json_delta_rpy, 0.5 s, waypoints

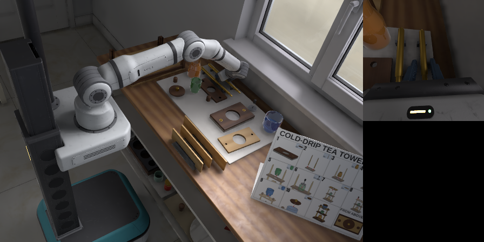R 802 129 793, 16 71 -69, 97 3 26, 30. Base. Camera -242 -906 1884, 44 54 -71, 84 -53 11

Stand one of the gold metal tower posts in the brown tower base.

{"arm": {"position": {"x": 0.8, "y": 0.6, "z": -1.1}, "rotation": {"roll": 0.0, "pitch": -0.1, "yaw": -0.1}, "grip": 0.00}, "base": {"forward": 0.1, "left": 0.0, "turn_left": 0.0}}
